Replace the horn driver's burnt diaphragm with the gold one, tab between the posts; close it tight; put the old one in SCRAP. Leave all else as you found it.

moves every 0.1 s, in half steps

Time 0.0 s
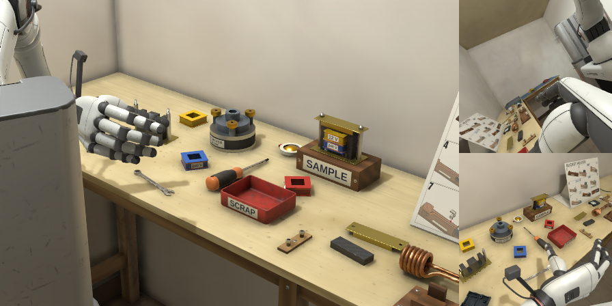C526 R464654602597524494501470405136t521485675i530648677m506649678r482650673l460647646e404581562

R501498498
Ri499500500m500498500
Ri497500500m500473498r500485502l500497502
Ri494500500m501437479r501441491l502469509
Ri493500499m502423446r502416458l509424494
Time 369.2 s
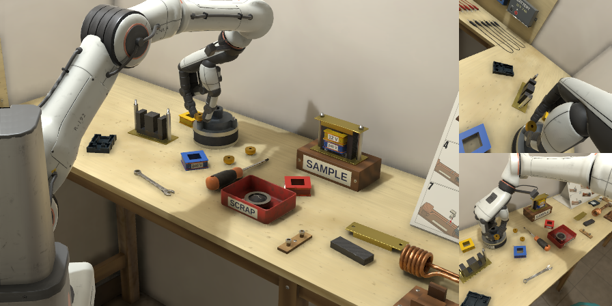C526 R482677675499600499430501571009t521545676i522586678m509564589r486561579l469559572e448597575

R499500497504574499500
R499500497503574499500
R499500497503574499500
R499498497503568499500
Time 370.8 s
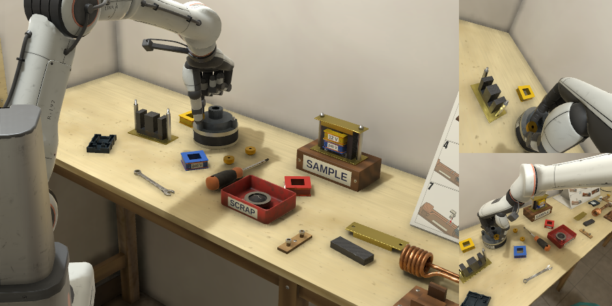C526 R482677675500600500509500600011t520544677i522588679m509564589r486561579l469559572e431580559

R501498498500446500500t500498500
R501496498500436500500t500497500i500503500
R500496500500428500500t500495500i499505500m500500503r500499502l500500503
R502498501499424502500t500497500m500498510r500497509l500499505
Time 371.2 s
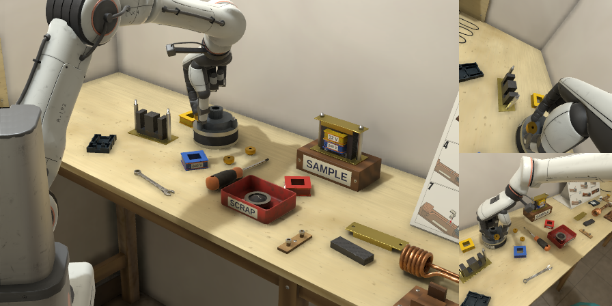C526 R482677675502600500462501593016t520540677i522591679m509564589r486561580l469559573e439586565

R503498499499422502500m500499507r500498506l502495506
R501498496499424502500t501500500m500499510r500496506l501497507
R499500497499426502500i500500499m499500508r500498505l500500504
R499500497497432501500l500501504
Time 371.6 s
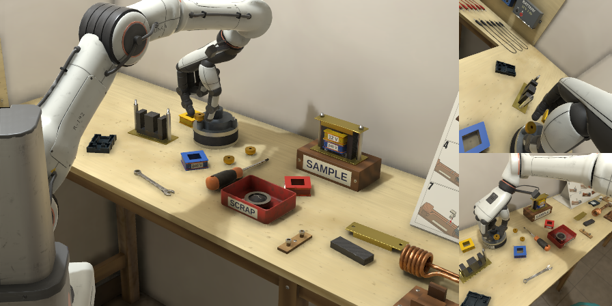C526 R482677676501600502418500557018t521538677i521594678m509562602r486556589l469556581e450600578

R499500497496436501500r500500503
R499500497496450501500m500500502r500500503
R499504497496468501500r500501502l501499502
R499502497497484501500r500501502
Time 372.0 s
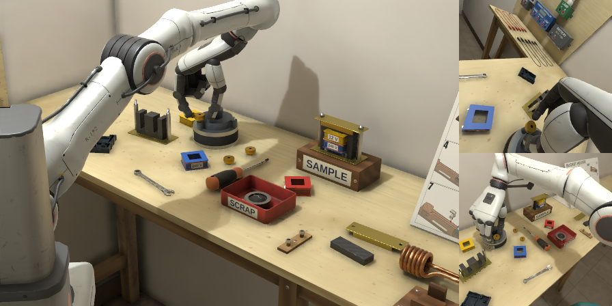C526 R482677676500600501403500523019t521538677i522595678m509562605r486556593l470556583e455617588

R497500497497494501500
hold
hold
R499498497t500503500i500499500
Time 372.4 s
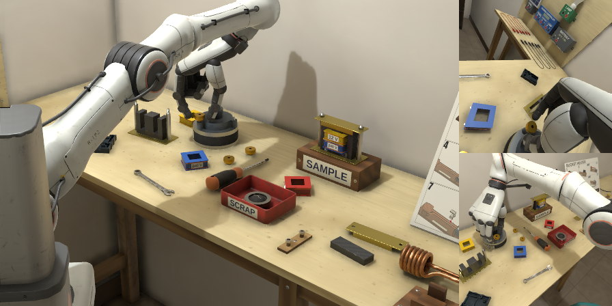C526 R482678676500600500402500520019t521538677i522595678m509562605r486557594l470555585e456620590

R499498496t500506500i500496500
R499498496500502500500
Rt500505500i500496500
R499498497500502500500t500505500i500496500
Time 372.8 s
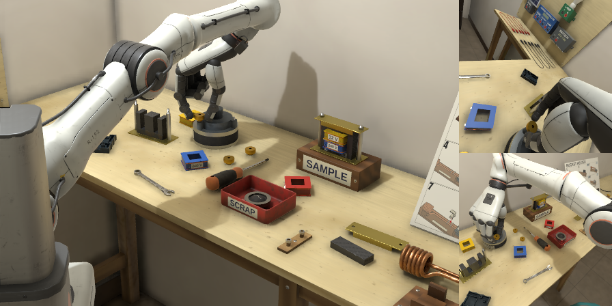C526 R482678675500600500402500521012t521544677i522591678m509562605r486557594l470555585e456619589

R498498499500504500500t500500499i500496500
R498498499500518500500t500499499i500495500
R498498499500532500500i500495500
R499496497500550500500t500504499i500498499
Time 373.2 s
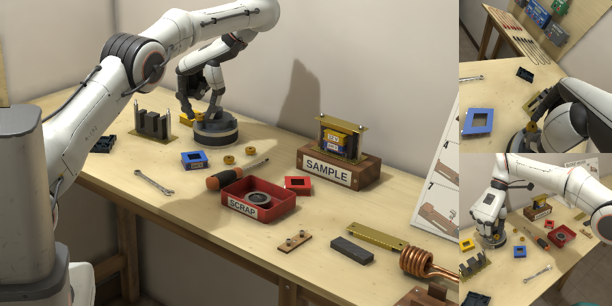C526 R482678675499600499406500533011t521543676i522587678m509562605r486557594l470555585e454613586

R501496496503564499500t501510498i500495498m500500497r500501497l500500498
R501494496503570499500t502515497i501491497m500499495r500500496l501500496
R499494497504572499500t503514497i502489497m500500495r500500496
R499494497504572499500m500500495r500500496l501501496
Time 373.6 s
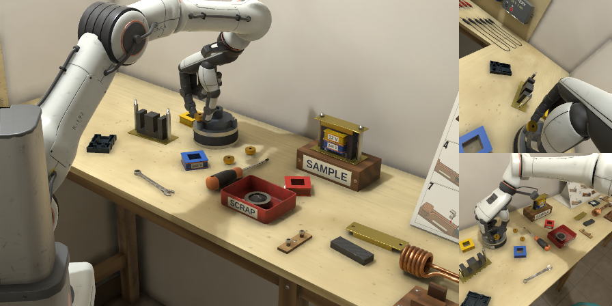C526 R482678675499600499433501575008t520545676i522587678m509562601r486557590l470556581e447595574

R499494497503572499500m500500495r500500496l501501496
R497496497503572499500m500500496r500500496
R497494497503572497500m500500496r500501496l500501497
R497494497503566497500m500500496r500501496l500501497
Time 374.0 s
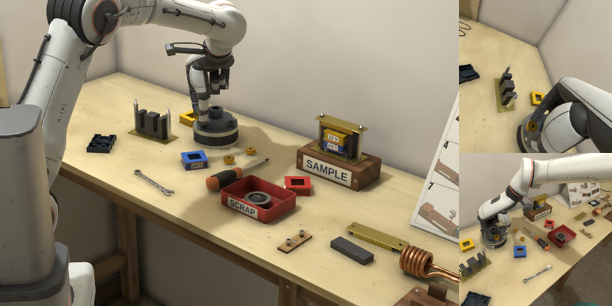C526 R482678675499600499482501598008t520545676i523587678m509562596r486557585l470557577e437584563

R497496497503558497500
R498494499503546499500t504512497m500500496r499501496l500501497
R498494499501532498500
R498494499501518496500t505512497m500501497r499502498l500501498
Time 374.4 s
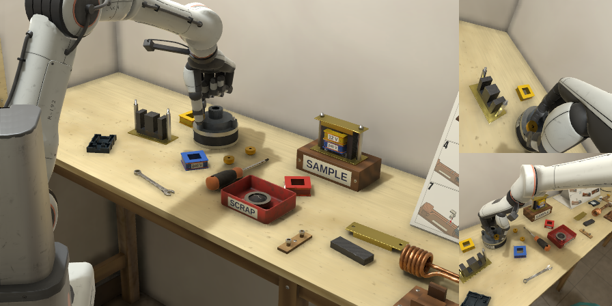C526 R482678675499600500517501599008t520545676i523587678m509562591r486558581l469558573e431580558

hold
hold
Rm500501499r500502499l500501499
R498494499500498500500t503510497i500492497
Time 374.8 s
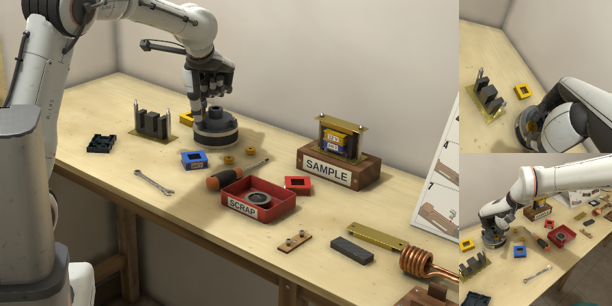C526 R482678675500600500520500598009t521545676i523587678m509563590r486560580l469559573e430579558

R496496499500492500500t501504499i500497499r500500499l501500500
R496496499500484500500t500499500i500501500m500499501r500499501l500499501
R498494499500468500500t500499500
R498494499500452500500t500498500i500501500
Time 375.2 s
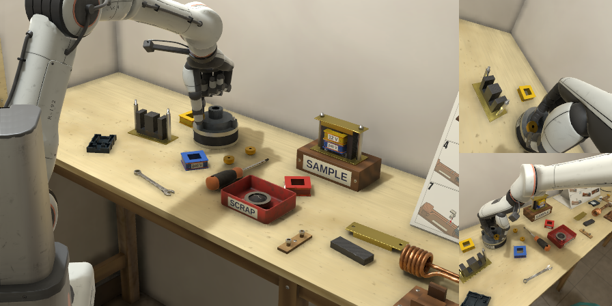C526 R482678675500600500506500600011t520543677i522589678m509563590r486560580l468559573e432580559

R501496498500442500500t500498500i500502500
R501498498500434500500t500496500i500505500m500500501r500499501l501500501
R501498498499426502500t501496500m500497505r500498506l501498505
R501500498499424502500t501498500i499503500m500499510l501499504
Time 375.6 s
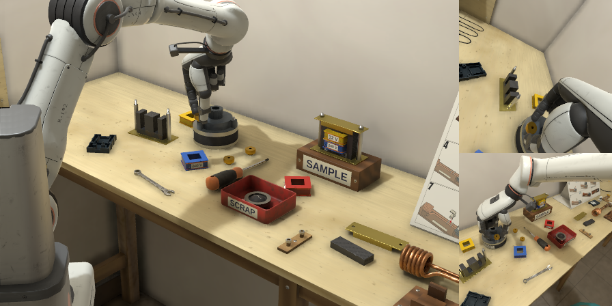C526 R482677675501600500458500591017t520539677i522593678m509562592r486559583l469558575e440587566

R501500498499424502500m500501507l502496505
R501500498497424501500m500500505r500500503l502497505
R501502498497428501500m499500503r500500503l501498504
R499502496497432501500m499500503r500500503
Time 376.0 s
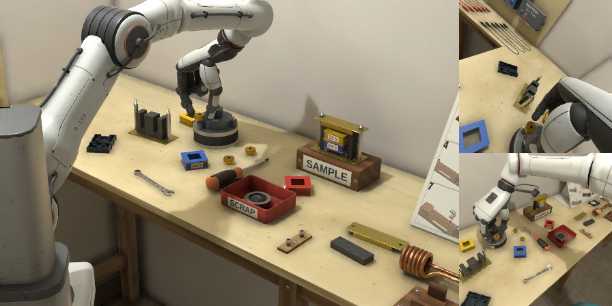C526 R482677676501600501416500554017t521539677i522594678m509561600r486558589l470554581e450601579

R497502495497440501500m500500503r500500503l500500502
R497504497496456501500m500500503r500500503l500500502
R499504497496472501500m500500503r500500503l500501502
R499502497496488501500m500501503r500500503
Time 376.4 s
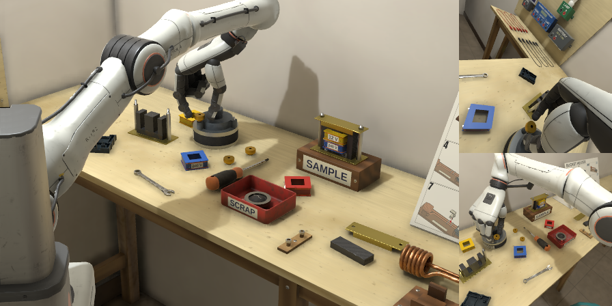C526 R482677676500600502402500522017t521539677i522594678m509561603r486558592l470554583e455617588

Rl500501501
hold
hold
hold
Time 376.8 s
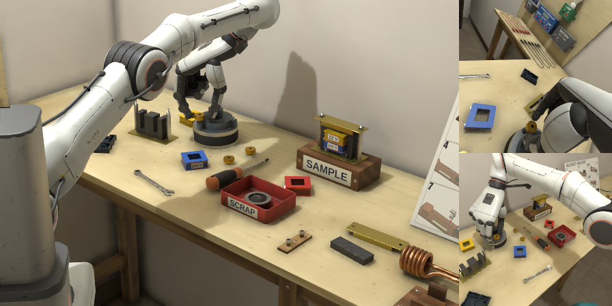C526 R482678675500600500402500521018t521539677i522594678m509562605r486558594l469555584e456619589

Rt501501500i500499500
Rt500505500i500495500
R499498497
Rt500505500i500494500
R499498497500502500500t500504500i500494500
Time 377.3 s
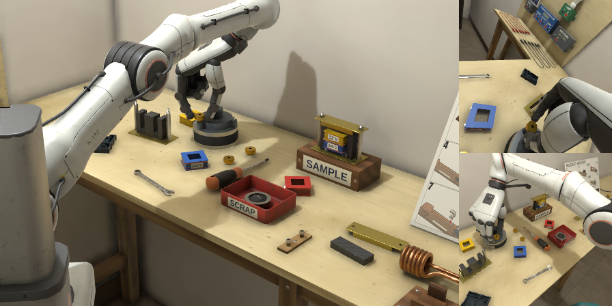C526 R482678675500600500402500521011t521543677i522589678m509562605r486558594l469555584e456619589

R499498497500504500500t500499500i500494500
R499498497500516500500t500502499i500497499
R499498497500532500500t501507498i501494498m500500498r500500497l501500498
R501496496502550501500t502513497i502490497m500499495r500500496l501501496
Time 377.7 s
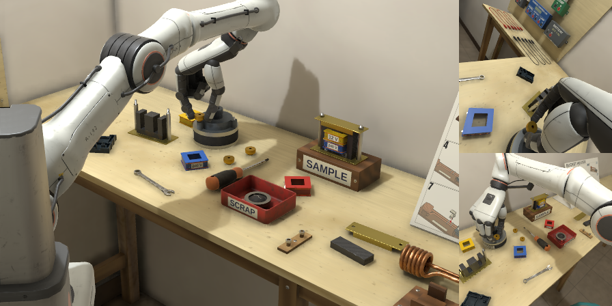C526 R482678675500600499406500533009t521544676i522586678m509562605r486558594l470555584e454613586

R501496498503564499500t502514497i502489497r500500496
R499496497503570499500i502488497m500500495r500500496l501501496
R499496497504572499500i501488496m500500495r500500496l501501497
R499496496504574499500r500500496l501501497
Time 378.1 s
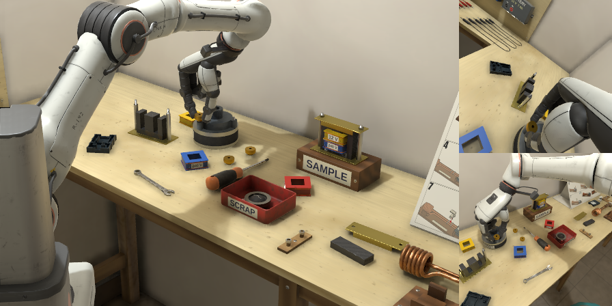C526 R482678675499600499433501575008t520545677i522586678m509562599r486558588l470557579e447595574

R499496496503572499500t503513496m500500496r499501496l500501497
R499496497503572499500m500500496r499501496l500501497
R499496497503572497500
R497494495503566497500t503513497m500500496r500501496l500501497
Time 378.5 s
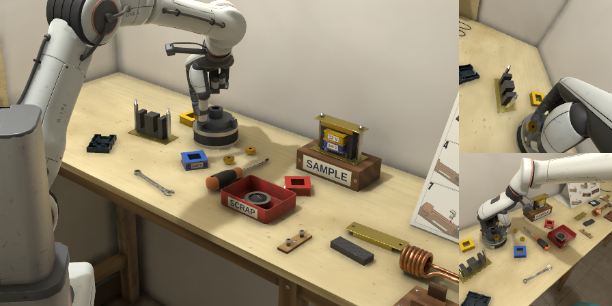C526 R482678675499600499482501598008t521545676i522586678m510562594r486558584l470558575e437584563

R497494497503558497500
R499496497503544499500m500501497l500501498
R498494499501532498500m500502498r500502498
R498494499501518498500
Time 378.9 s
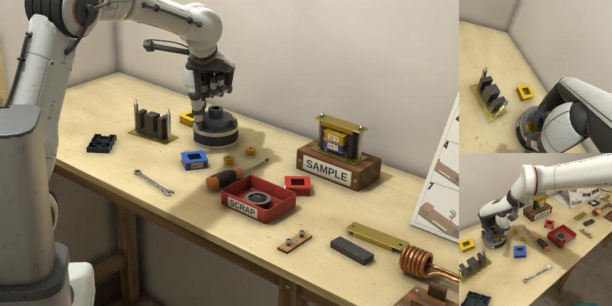C526 R482678675499600500517500599008t521545676i522587678m510563590r486559580l469559573e431579558

hold
hold
R498496499501500498500
hold
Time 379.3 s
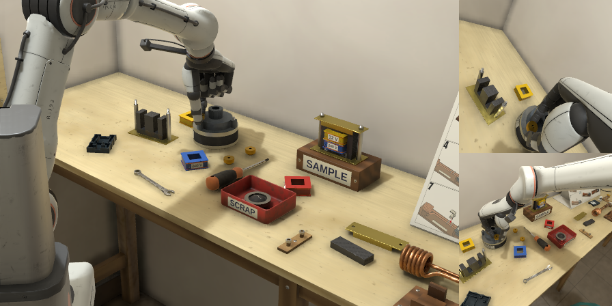C526 R482678675500600500519500598009t521545676i522586678m510564590r486560580l469559573e430579558

R499496497500496500500t502507498i501493498
R499496497500490500500t500501500i500499500
R497496497500478500500t500499500i500501500
R497496497500460500500t500498500i500501500
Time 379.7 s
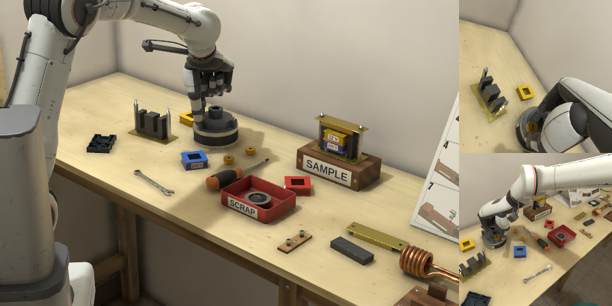C526 R482678675500600500511500599011t521544677i522588678m510564590r486560580l469559573e431580558

R499496497500446500500t500498500i500502500
R501496498500436500500t500497500i500502500
R501498498500430500500t500496500i499505500m500500503r500498503l500499502
R503500499499426502500m499500506r500497509l500499505
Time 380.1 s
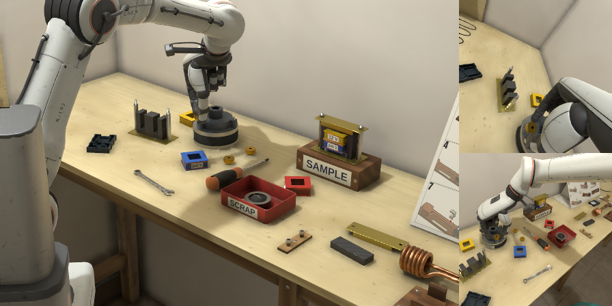C526 R482677675501600500465500594015t520541677i522591678m510564590r486560580l469559573e439585565

R501500498497424501500t501498500m499499506r500499507l500498505
R501502498497424501500m499498510r500499504l502496505
R499502497497424501500m500499508r500500503l501497505
R501502498497430501500m500502505l501499506
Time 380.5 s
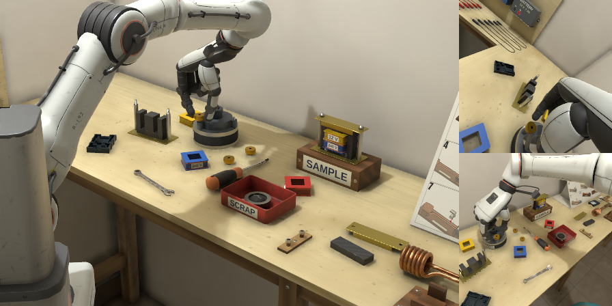C526 R482677675501600501419500559018t521539677i521595679m509561601r486558588l470555580e449599577

R499500497497436501500m500500503r500500503
R497502497495448503500m500500503r500500503
R497506497496464501500r500500503
R499506496496480501500m500500502
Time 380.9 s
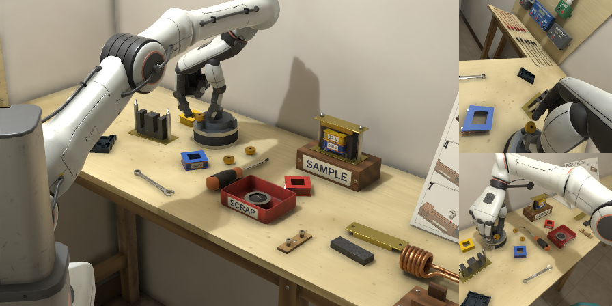C526 R482677676500600501403500523018t521539677i521595679m509562604r486558592l470556584e455616588

Rr500499502
hold
hold
Rt500501500i500496499
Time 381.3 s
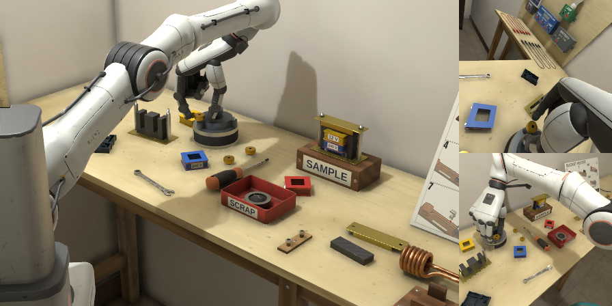C526 R482678675500600500402500520018t521539677i521595679m509562605r486557594l470556584e456620590

R499498497500502500500t500505500i501493500
hold
Rt500505500i501494500m499500501
R499498497500502500500t500504500i501493500
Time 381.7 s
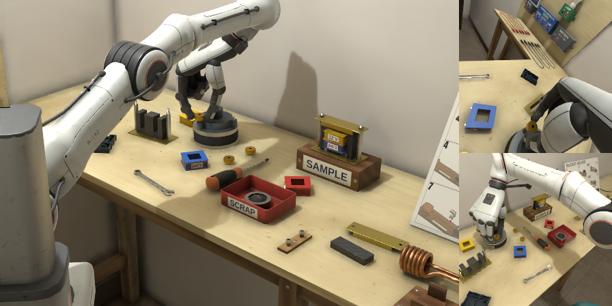C526 R482678675500600500402500521010t521543677i522588679m509562605r486557594l470556584e456619589

R499498497500504500500t500500499i500498500
R499498497500516500500t500504499i500494498m500500499r500501499
R499498497500532500500t501509497i501490496m501500495r500500496l500500497
R499496497503550499500t502513497i502487496l501501496
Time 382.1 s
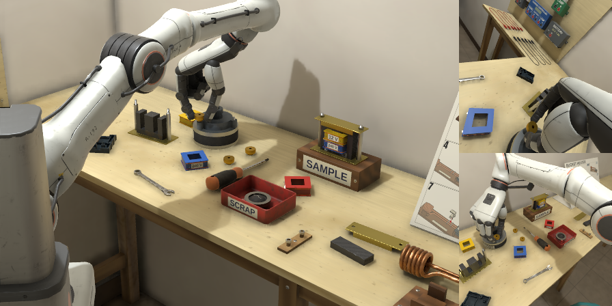C526 R482678675499600499406500533009t521544676i522586678m509562604r486557593l470556584e454613586

R501496498503564499500m500500495r500500496
R501494498503570499500t502513497m500500495r500500496l501501496
R501496498503572499500r499500496
R499496496504574499500m500500496r499500496l500501497
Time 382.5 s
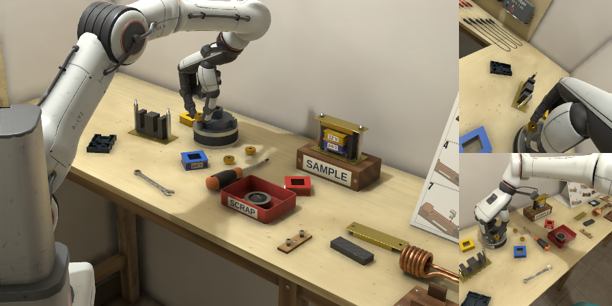C526 R482678675500600498433501574008t521545676i523586678m509562598r486557587l470557578e447595574

R499494496504574499500m500500496r500501496l500501497
R499496496503572499500
R497496497503572499500m500500496r500501496l500501497
R497494497503566497500m500500496l500501497
